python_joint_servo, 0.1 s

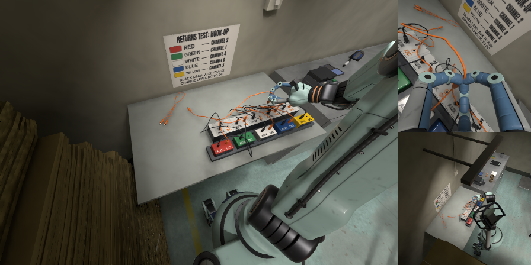R joints 60 18 117 74 70 -47, 385 -268 1079, 75 40 -53, 49 -87 4, 0, tips 0 -10 131, 4 -1 132, -5 2 133. Torso joints 268. Base. Camera 38 189 1503, 51 -17 -85, -31 -95 0
arm.servo_j([1.053, 0.306, 2.037, 1.290, 1.229, -0.828])
arm.gripper.move(0.000)
arm.move_thumb(0.000, -0.010, 0.131)
arm.move_index(0.004, -0.001, 0.132)
arm.move_middle(-0.005, 0.002, 0.133)
torso.move(0.268)
base.move(0.000, 0.000, 0.000)

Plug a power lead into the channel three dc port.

arm.servo_j([1.072, 0.423, 2.059, 1.381, 1.244, -0.955])
arm.gripper.move(0.020)
arm.move_thumb(0.000, 0.006, 0.118)
arm.move_index(-0.020, -0.012, 0.108)
arm.move_middle(0.019, -0.011, 0.108)
